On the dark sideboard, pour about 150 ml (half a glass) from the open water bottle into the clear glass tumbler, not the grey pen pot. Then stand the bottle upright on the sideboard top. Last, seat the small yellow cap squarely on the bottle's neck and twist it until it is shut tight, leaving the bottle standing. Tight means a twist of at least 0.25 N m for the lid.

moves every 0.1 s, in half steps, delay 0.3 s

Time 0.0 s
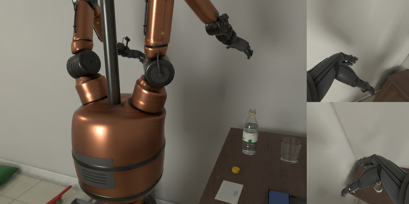C517 R592530555515551585591526468081t513490603i518589604m503590605r489590602e507459490 L487552632575556466460498408081t513510603i518411604m503411605r489410602e420470579

hold
R504504494
R509512486501500497500
R520528473500500496500
R532544455502502495500
R540558443503502492500
R545564435503500490500
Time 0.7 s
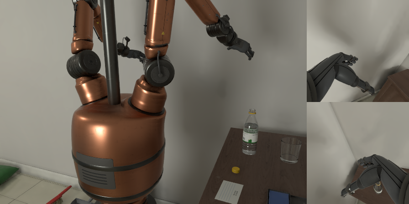C517 R595533552516550585592524468081t513490603i518589604m503590605r489590602e510460490 L487552632575556466460498408081t513510603i518411604m503411605r489410602e420470579

R548566432503500490500
R547568432503502490500
R547568432503502490500
R545570433503502490500
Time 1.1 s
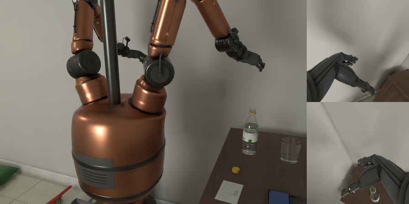C517 R604546539520547586593519468081t513490603i518589604m503590605r489590602e526463490 L487552632575556466460498408081t513510603i518411604m503411605r489410602e420470579

R539574435503502490500
R532580438503502490500
R520586443503502490500e585572475
R509590447503502490500e581580471
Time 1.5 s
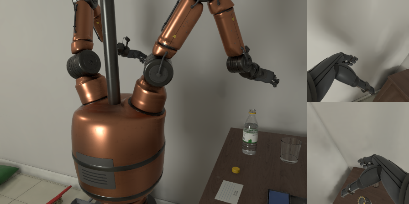C517 R614561525524544587594513468081t513490603i518589604m503590605r489590602e545472489 L487552632575556466460498408081t513510603i518411604m503411605r489410602e420470579

R491594456503502490500
R472594472503500490500
R454594486503500492500
R442588495503502492500
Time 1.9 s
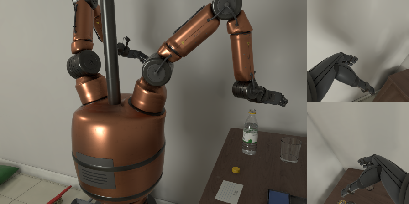C517 R617581514528540587594508467081t513490603i518589604m503590605r489590602e563489484 L487552632575556466460498408081t513510603i518411604m503411605r489410602e420470579

R438582501503502490500
R441576504501500491500
R454560503502500495500
R468538502
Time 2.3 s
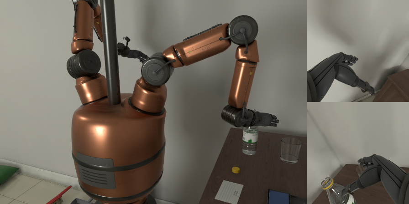C517 R605600512531536588594502466081t513490603i518589604m503590605r489590602e574511479 L487552632575556466460498408081t513510603i518411604m503411605r489410602e420470579

R482520503
hold
R500500500
hold
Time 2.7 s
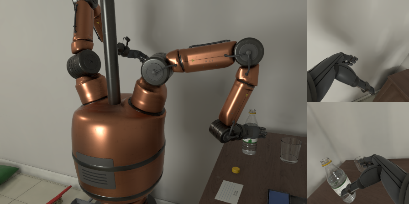C517 R598609513532534588594500466081t513490603i518589604m503590605r489590602e577523477 L487552632575556466460498408081t513510603i518411604m503411605r489410602e420470579

hold
R502502506
R505504513
R512512530
R519520548
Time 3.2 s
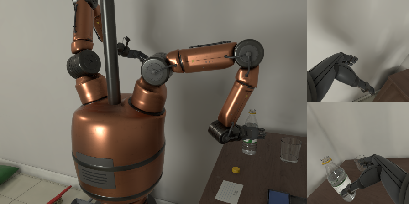C517 R598609513532534588594500466081t513490603i518589604m503590605r489590602e577524477 L487552632575556466460498408081t513510603i518411604m503411605r489410602e420470579

R524526561
R527528569499500498500
R525526563
R521522554
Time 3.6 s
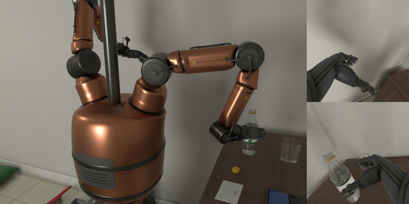C517 R602613522532534589594500466081t513490603i518589604m503590605r489590602e579527482 L487552632575556466460498408081t513510603i518411604m503411605r489410602e420470579

R517516543
R511512532t500501500i500499500m500499500r500499500
R506506521t500503501i500498501r500497500
R505504513t500511503i500494502m500496501
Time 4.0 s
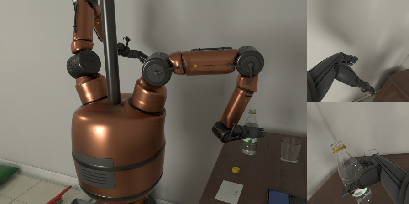C517 R606618535532534588594500466081t513490603i518589604m503590605r489590602e581533489 L487552632575556466460498408081t513510603i518411604m503411605r489410602e420470579

R503502507t500501501i500499501m500498500
hold
Rt500498499i500502499r500499500
Rt500499500m500496500r500495500
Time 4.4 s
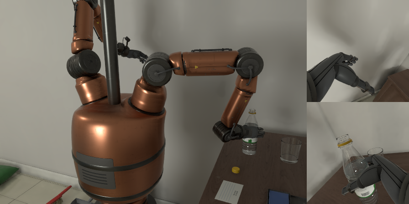C517 R608619538532534588594499466079t513495605i518586605m503587606r490587602e582534491 L487552632575556466460498408081t513510603i518411604m503411605r489410602e420470579

Rm500495500
Rm500495500r500495500
Rm500495500r500495500
Rm500495500r500495500
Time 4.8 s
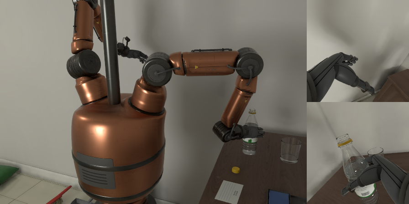C517 R608619538532534588594500466080t513491604i518585606m503584605r490583602e582534491 L487552632575556466460498408081t513510603i518411604m503411605r489410602e420470579

Rm500495500r500495500
Rm500495500r500495500
Rm500495500r500495500
Rm500495500r500495500
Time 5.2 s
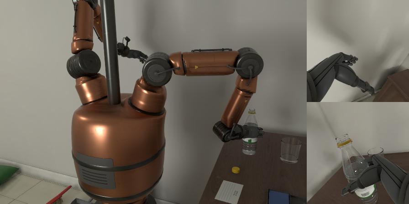C517 R608619538532534588594500466077t513491604i518585606m503578605r490577602e582534491 L487552632575556466460498408081t513510603i518411604m503411605r489410602e420470579

Rm500495500r500495500
Rm500495500r499500500
Rm500495500r500501500
Rm500495500
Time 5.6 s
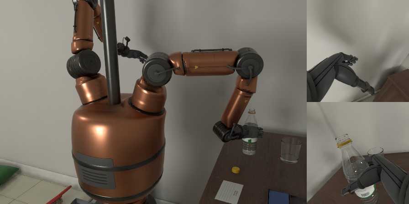C517 R608619538532534588594500466074t513491604i518585606m504572605r490572602e582534491 L487552632575556466460498408081t513510603i518411604m503411605r489410602e420470579

Rt500509502i500499500m500498499
Rt500521503i500493502m500496499r500499500
Rt501530502i500488502m500493498r500497500
Rt501527501i500488502m500491498
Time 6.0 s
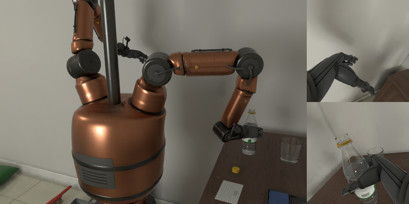C517 R608619538532534588594500466071t512493604i518584606m504569606r490573602e582534491 L487552632575556466460498408081t513510603i518411604m503411605r489410602e420470579

Ri500488501m500488497r500495500
Rt500520499m500487497r500495500
Rr500497500
Rt499518499i500496500r500499500
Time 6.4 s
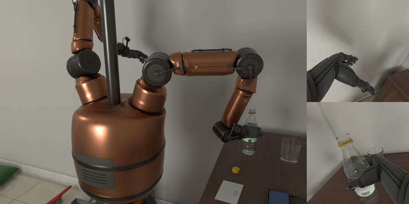C517 R607619538532534588594500466055t513505606i518576608m503568605r490571602e582534491 L487552632575556466460498408081t513510603i518411604m503411605r489410602e420470579

R502492499
R502482499
R504470500504502505500
R503462501509506512500r500497500
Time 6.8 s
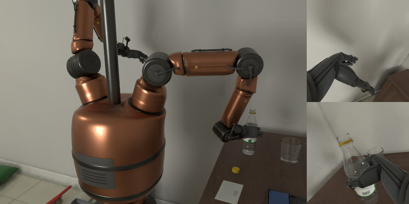C517 R608619538532534588594500466050t513508606i517573607m503568605r489571602e582534491 L487552632575556466460498408081t513510603i518411604m503411605r489410602e420470579

R504460499512512519500
R504462499516514524500
R509466501518514525500
R513472501518514525500
